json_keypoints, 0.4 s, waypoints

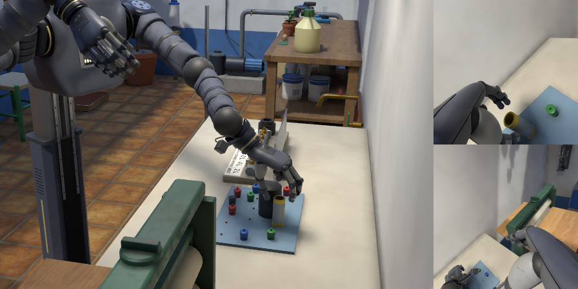R 528 -252 448, 43 61 -67, 76 -65 -11, 96, tips 15 -12 123, 21 106 124, 4 106 125, -13 107 122, -28 104 102. L 756 9 90, 19 10 -98, -95 -24 -21, 50, tips 15 -14 124, 24 -79 126, 6 -79 125, -10 -40 66, -22 -39 59. Base. Camera 1359 -1049 696, -56 74 -36, 80 61 1
{"right": {"points": [476.6, -324.7, 528.7, 483.8, -214.2, 454.5, 571.5, -289.1, 442.2], "thumb": [14.9, -12.0, 123.1], "index": [21.1, 105.6, 124.2], "middle": [3.9, 106.3, 125.3], "ring": [-12.5, 106.7, 121.6], "little": [-28.2, 104.4, 102.2]}, "left": {"points": [733.9, -2.9, 207.7, 723.1, 0.8, 83.2, 789.7, 17.4, 97.7], "thumb": [15.1, -14.0, 124.3], "index": [23.6, -79.1, 125.7], "middle": [6.4, -79.1, 124.8], "ring": [-9.6, -40.3, 65.8], "little": [-21.6, -39.3, 59.1]}, "base": [0.0, 0.0, 0.000]}

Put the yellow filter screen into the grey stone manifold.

{"right": {"points": [476.6, -324.9, 528.8, 483.7, -214.5, 454.5, 571.5, -289.4, 442.2]}, "left": {"points": [733.6, -2.8, 192.5, 722.9, 1.0, 68.0, 789.3, 17.5, 82.5], "thumb": [15.2, -14.1, 124.3], "index": [23.6, -79.1, 125.8], "ring": [-9.6, -40.4, 65.8], "little": [-21.3, -39.3, 58.5]}}
